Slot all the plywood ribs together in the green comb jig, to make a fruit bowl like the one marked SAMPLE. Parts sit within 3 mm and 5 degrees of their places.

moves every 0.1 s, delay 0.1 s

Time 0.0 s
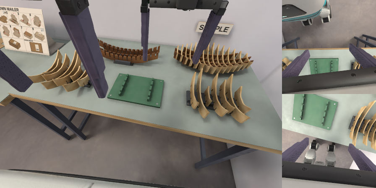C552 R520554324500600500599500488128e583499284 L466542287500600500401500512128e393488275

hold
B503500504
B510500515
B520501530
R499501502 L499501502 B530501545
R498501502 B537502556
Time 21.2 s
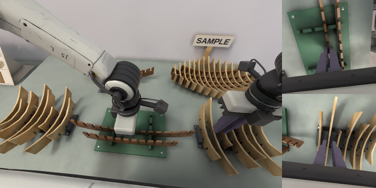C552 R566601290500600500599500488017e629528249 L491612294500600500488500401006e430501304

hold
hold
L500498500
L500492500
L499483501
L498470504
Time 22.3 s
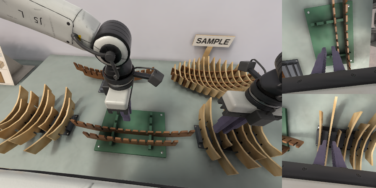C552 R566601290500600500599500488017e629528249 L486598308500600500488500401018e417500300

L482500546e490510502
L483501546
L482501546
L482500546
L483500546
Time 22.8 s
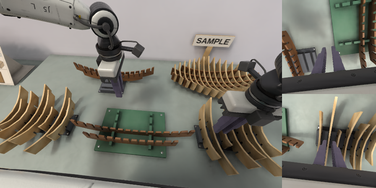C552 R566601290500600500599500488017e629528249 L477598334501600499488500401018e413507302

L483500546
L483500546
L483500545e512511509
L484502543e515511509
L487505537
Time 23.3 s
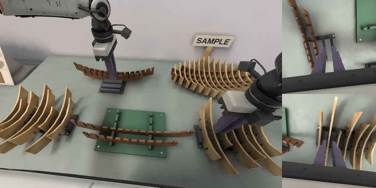C552 R566601290500600500599500488017e629528249 L468598359501600499488499401018e418514307

L491507525
L496507514
L499503506
L500501502
hold
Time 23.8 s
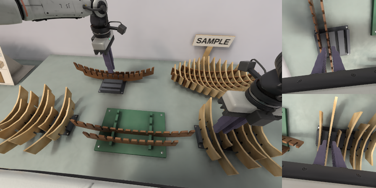C552 R566601290500600500599500488017e629528249 L464601369500600500488500401018e421518309

hold
L500507500
L500514499
L500520499
L500523500
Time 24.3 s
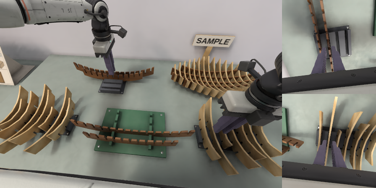C552 R566601290500600500599500488017e629528249 L464604369500600500488500401018e421520309

L500520500
L500514500
L500507500
hold
L500501500
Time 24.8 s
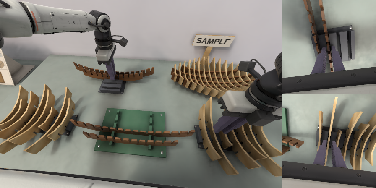C552 R566601290500600500599500488017e629528249 L464612369500600500488500401018e421524311

hold
L500500500500500500483
hold
hold
hold
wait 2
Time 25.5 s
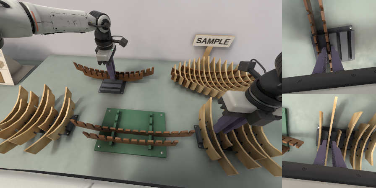C552 R566601290500600500599500488017e629528249 L464612369500600500488500401006e421524311

L500499500
L500492500
L500482500
L500468500
L501458499
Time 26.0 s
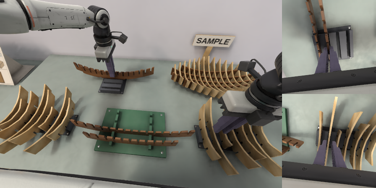C552 R566601290500600500599500488017e629528249 L464607369500600501488501401006e421522310

L505456491e499475493
L510462481
L517476468
L522490458
L524498454
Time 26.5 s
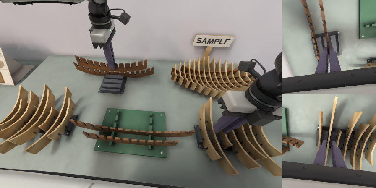C552 R566601290500600500599500488017e629528249 L470589358500600501488501401006e418510306

L525500454
L525500453e501485493
L525500453
L525500453
L525501454
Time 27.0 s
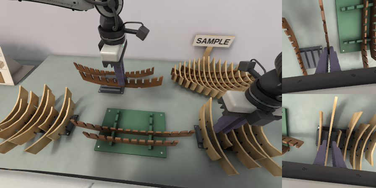C552 R566601290500600500599500488017e629528249 L483588332500600501489501401006e417502301

L524506455
L522514460e516494501
L514526474e515502505
L506535487e512510509
L502532496499500499500e507512509
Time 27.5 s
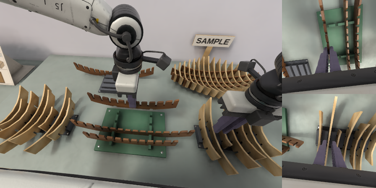C551 R566601290500600500599500488017e629528249 L493599312500600500488500401006e425500302

L501522499
L500511500
hold
hold
hold
L500506500
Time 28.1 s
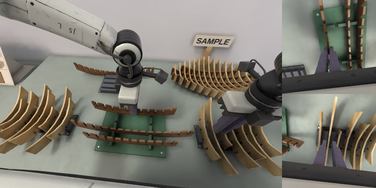C552 R566601290500600500599500488017e629528249 L493605312501600500488500401006e427503304

L500511501
L500513501
L500511500
L500510500
L500508500
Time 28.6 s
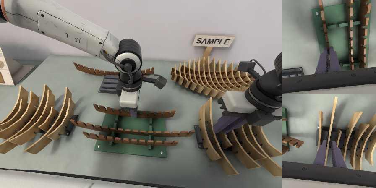C552 R566601290500600500599500488017e629528249 L493611312501600500489500401006e428505305

L500505500
hold
hold
L500500500
hold
hold
hold
L500500500500500500511
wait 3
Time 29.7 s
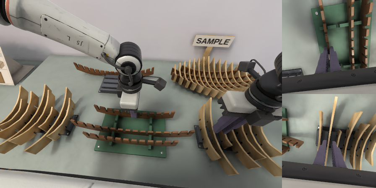C552 R566601290500600500599500488017e629528249 L493612312501600500488500401006e428506306

hold
hold
L500498500
L500492500
L499482502
L497469506
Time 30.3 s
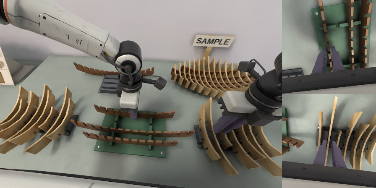C552 R566601290500600500599500488017e629528249 L493611312501600500488500401017e428505306

L493466515
L487477530
L482490541
L479498546e491509502
L479500546
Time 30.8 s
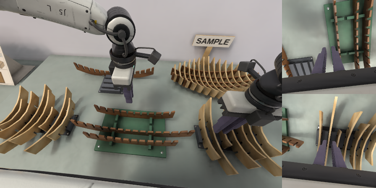C552 R566601290500600500599500488017e629528249 L487598327501600500488500401017e419505303

L479500546
L479500546
L479500546501500501500
L480500546
L481500546
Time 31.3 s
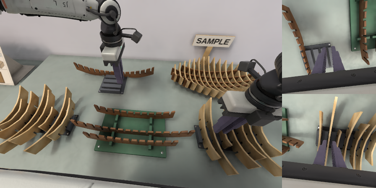C552 R566601290500600500599500488017e629528249 L476598353501600499488499401017e420513307

L480501546
L481503544
L484506537
L490508525
L495508514
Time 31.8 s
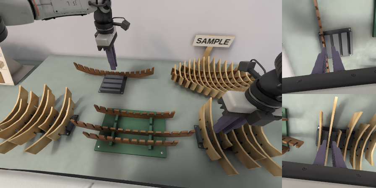C552 R566601290500600500599500488017e629528249 L466599375500600499488499401017e429523311

L498505506
hold
hold
hold
L500506500
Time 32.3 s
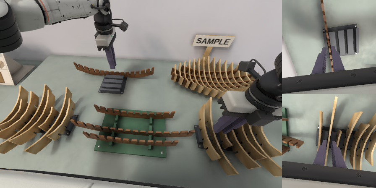C552 R566601290500600500599500488017e629528249 L465601378500600500488500401017e430524312

L501514500
L501521500
L500522500
L499519500
L500514500
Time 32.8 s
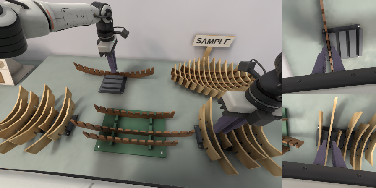C552 R566601290500600500599500488017e629528249 L465610377500600500488500401017e430529313

L501508500
hold
L500500500
hold
L500500500500500500483
hold
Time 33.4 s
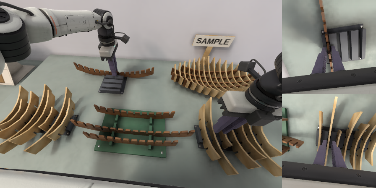C552 R566601290500600500599500488017e629528249 L465613377500600500488500401017e430530313

hold
hold
hold
hold
L500498500e502496500
L500491500
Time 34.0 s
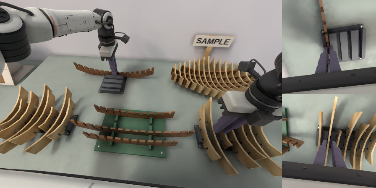C552 R566601290500600500599500488017e629528249 L465613377500600500488500401006e430530313

L500481500
L500467500
L500456498
L504456489
L509464477
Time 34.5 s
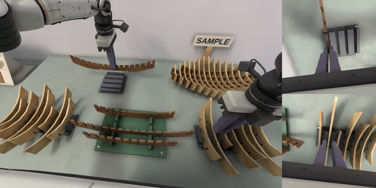C552 R566601290500600500599500488017e629528249 L466597377500600501488501401006e428519311

L514478464
L517491454e479475487
L519498449
L520500448
L520501449
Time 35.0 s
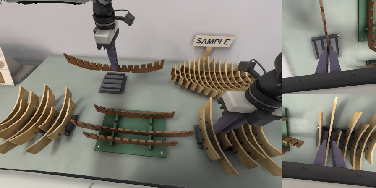C552 R566601290499600500599500488017e629528249 L473589357500600501488501401006e419508305

L519501449
L519500449e499486492
L520500449e503485493
L521500449e506486494
L520501450e509487495
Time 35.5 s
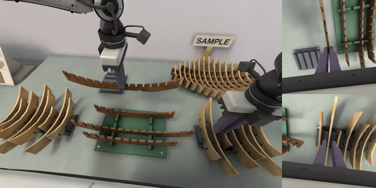C552 R566601290500600500599500488017e629528249 L483589328500600501488501401006e416500300

L519506451e512490497
L517512455e516493500
L512525470e516502506
L506535485e515510510
L502534495
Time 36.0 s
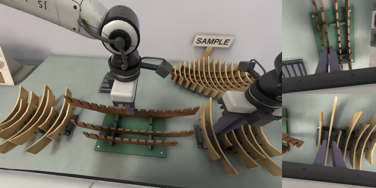C551 R566602290500600500599500488017e629528249 L491595305500600501488501401006e424496300

L501523499
L500511500
hold
hold
L500500500
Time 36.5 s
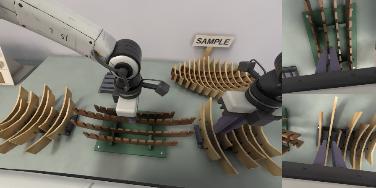C552 R566601290500600500599500488017e629528249 L492606303500600500488500401006e427500303

L500501500
L500506501
L500510501
L500512501
L500511500
L500510500
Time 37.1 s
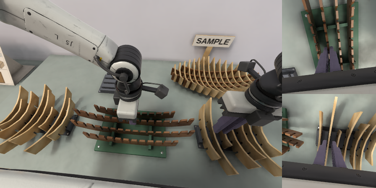C552 R566601290500600500599500488017e629528249 L492611303500600500488500401006e429503304

L500508500
L500505500
hold
hold
L500500500
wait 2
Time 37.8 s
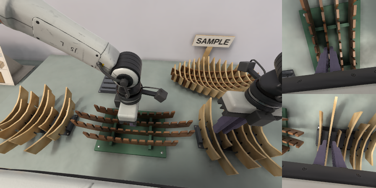C552 R566601290500600500599500488017e629528249 L492613303500600500488500401006e429503305

hold
L500500500500500500512
hold
hold
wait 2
L500495500
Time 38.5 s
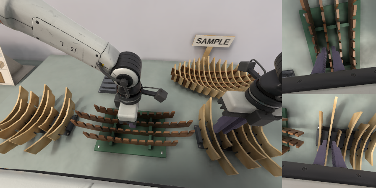C552 R566601290500600500599500488017e629528249 L492613303500600500488500401018e430503305

L500487500
L500473500
L499461500
L490463500500498500500
L480472501500494500500
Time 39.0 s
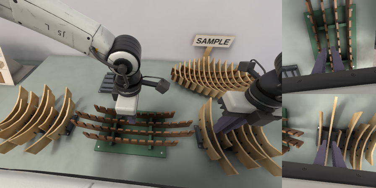C552 R566602290500600500599500488017e629528249 L492602303500600501488501401018e425499302

L473484501499489500500
L471494501499485500500e475494486
L468499502500483501500
L464499502500482501500
L461500502500482500500
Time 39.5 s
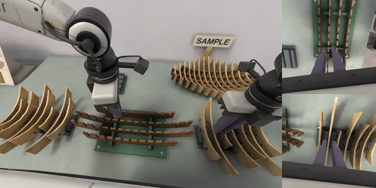C552 R566602290499600500599501488017e629528249 L475593304500600500514500401018e406495292

L460501502500483500500e460515483
L460500502500483501500e458525484
L461500502499483501500e459531483
L461500502500482501500e462531479
L460501502500482501500e466529476
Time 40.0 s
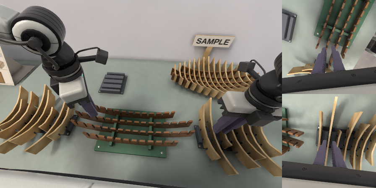C552 R566602290499600500599501488017e629528249 L456593306501600500543500410018e387505284

L461500502500483501500e469529474
L461500502500483501500
L460500502500482501500
L460500502500482501500e480529471
L460500502500483501500e485527473
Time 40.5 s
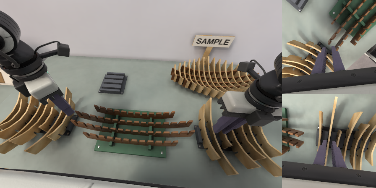C552 R566602290499600500599501488017e629528249 L432593307501600500573500432018e367525265

L460500503500483501500
L461500503500482501500
L461500502500482501500
L464500502500483501500
L469500502499483501500
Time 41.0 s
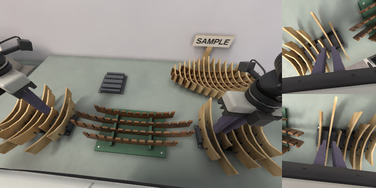C552 R566602290499600500599501488017e629528249 L413593309501600500590500457018e362535253

L476501501499483501500
L482502501500483501500
L477507501500488501500
L469513502500493501500
L475517501
